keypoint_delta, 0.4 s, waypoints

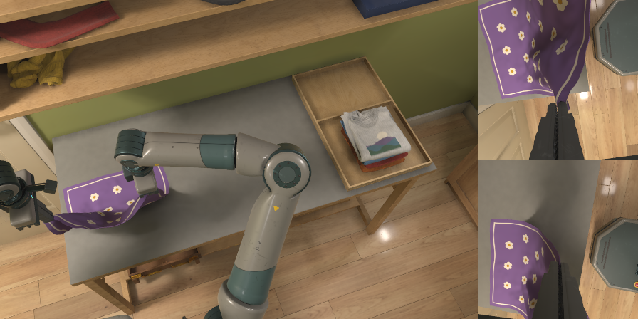R -248 1047 496, -3 100 9, 30 10 -95, 3. L -511 1030 409, -3 100 9, 30 10 -95, 2. Base. Camera 2191, -1 87 49, 100 1 0

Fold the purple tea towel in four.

R527506480493496513491498522 L494512461496499512492495520 B500500500
